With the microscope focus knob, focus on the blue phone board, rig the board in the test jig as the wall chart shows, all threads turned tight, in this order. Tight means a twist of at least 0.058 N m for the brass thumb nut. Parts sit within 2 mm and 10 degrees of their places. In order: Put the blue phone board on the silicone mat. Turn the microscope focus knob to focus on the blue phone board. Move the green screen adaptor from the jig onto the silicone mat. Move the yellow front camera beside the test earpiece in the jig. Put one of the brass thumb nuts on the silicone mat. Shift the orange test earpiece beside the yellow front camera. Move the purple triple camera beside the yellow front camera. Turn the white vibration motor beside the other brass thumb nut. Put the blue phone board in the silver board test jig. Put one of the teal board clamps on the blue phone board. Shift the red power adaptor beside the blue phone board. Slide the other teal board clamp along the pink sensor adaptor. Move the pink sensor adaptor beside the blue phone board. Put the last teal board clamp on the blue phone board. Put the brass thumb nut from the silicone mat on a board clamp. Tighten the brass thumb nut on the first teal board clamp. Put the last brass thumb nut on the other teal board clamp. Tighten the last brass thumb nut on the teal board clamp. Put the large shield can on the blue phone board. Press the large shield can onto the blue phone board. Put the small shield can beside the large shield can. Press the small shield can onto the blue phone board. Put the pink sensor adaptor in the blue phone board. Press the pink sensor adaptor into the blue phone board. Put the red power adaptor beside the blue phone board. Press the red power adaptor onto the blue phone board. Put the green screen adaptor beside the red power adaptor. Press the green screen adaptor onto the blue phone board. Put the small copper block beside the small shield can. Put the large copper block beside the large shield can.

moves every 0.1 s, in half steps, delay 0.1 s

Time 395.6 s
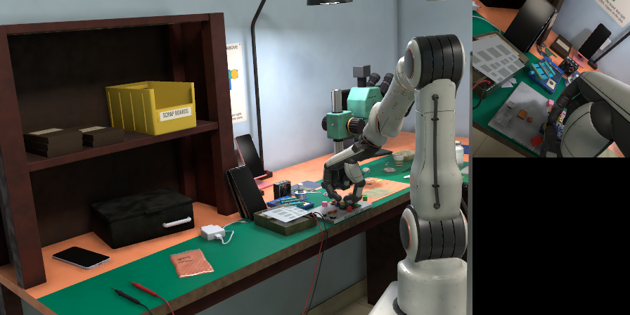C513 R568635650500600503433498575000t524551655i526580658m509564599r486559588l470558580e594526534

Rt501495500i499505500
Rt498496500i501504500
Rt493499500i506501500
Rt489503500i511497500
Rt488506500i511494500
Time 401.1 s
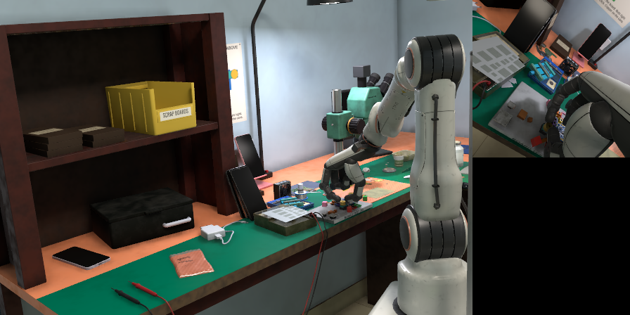C513 R568635650499600503433498575000t518553655i531579658m509564599r486559588l470558580e594526534

Rt507504498i497497498
hold
Rt502498500i499503500
R498500498t501495500i499505500
Rt500495500i501505500
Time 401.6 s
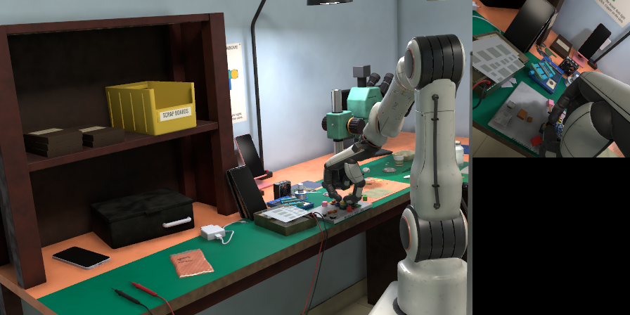C513 R568635650499600503433498575000t525551655i526581657m509564599r486559588l470558580e594526534

Rt494498500i505502500
Rt489502500i510498500
Rt487505500i511495500
Rt492506500i508494500
Rt498506499i502494499
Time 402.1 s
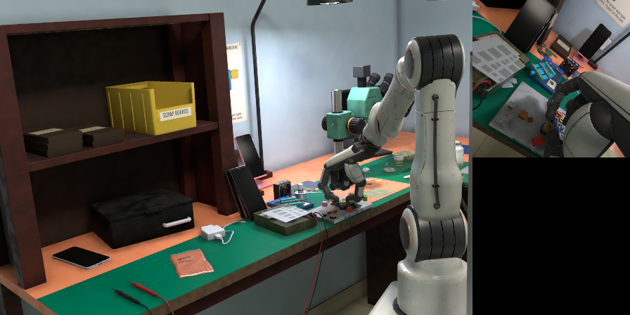C513 R568635650499600503433498575003t514549655i536583658m509564599r486559588l470558580e594526533

Rt503506499i497494499
Rt505506499i496494499
Rt505504500i497497499
Rt505503499i497498499
Rt506502498i497498498
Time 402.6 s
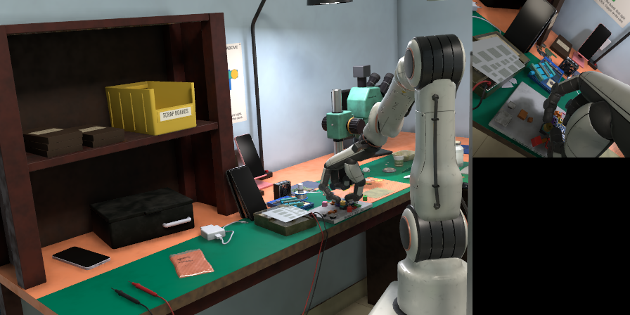C513 R568634650499600503433498575000t513555656i536576658m509564599r486559588l470558580e594526533

Rt506502498i496498498
Rt507502498i495498498
Rt508502498i495498498
Rt507503498i495498498
Rt507503498i496497498
